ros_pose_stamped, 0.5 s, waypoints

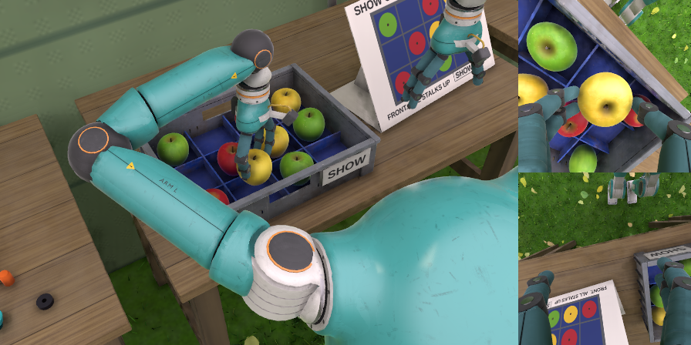R 353 -199 229, 0 0 -100, 0 100 0, 126, tips 0 -75 146, 12 74 147, -12 74 147. L 415 166 125, -8 8 -99, -73 68 11, 63, tips 0 41 145, 12 -39 147, -12 -39 147. Base. Camera -290 366 852, 66 -20 -72, -34 -94 -6
right_pose: {position: {x: 0.3528, y: -0.1988, z: 0.2291}, orientation: {x: 0.000, y: -1.000, z: 0.000, w: 0.000}}
right_gripper: {position: 0.1261}
right_thumb: {thumb_x: 0.0000, thumb_y: -0.0749, thumb_z: 0.1456}
right_index: {index_x: 0.0115, index_y: 0.0737, index_z: 0.1467}
right_middle: {middle_x: -0.0115, middle_y: 0.0737, middle_z: 0.1467}
left_pose: {position: {x: 0.4148, y: 0.1655, z: 0.1254}, orientation: {x: 0.400, y: -0.915, z: -0.051, w: 0.019}}
left_gripper: {position: 0.0632}
left_thumb: {thumb_x: 0.0000, thumb_y: 0.0415, thumb_z: 0.1455}
left_index: {index_x: 0.0115, index_y: -0.0389, index_z: 0.1469}
left_middle: {middle_x: -0.0115, middle_y: -0.0387, middle_z: 0.1466}
base: {forward: 0.0000, left: 0.0000, turn_left: 0.000}

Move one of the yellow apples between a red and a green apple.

right_pose: {position: {x: 0.3525, y: -0.1986, z: 0.2293}, orientation: {x: 0.000, y: -1.000, z: 0.000, w: 0.000}}
right_index: {index_x: 0.0115, index_y: 0.0736, index_z: 0.1468}
left_pose: {position: {x: 0.4142, y: 0.1655, z: 0.0928}, orientation: {x: 0.401, y: -0.915, z: -0.049, w: 0.021}}
left_gripper: {position: 0.0486}
left_thumb: {thumb_x: 0.0000, thumb_y: 0.0268, thumb_z: 0.1436}
left_index: {index_x: 0.0115, index_y: -0.0275, index_z: 0.1457}
left_middle: {middle_x: -0.0115, middle_y: -0.0271, middle_z: 0.1447}
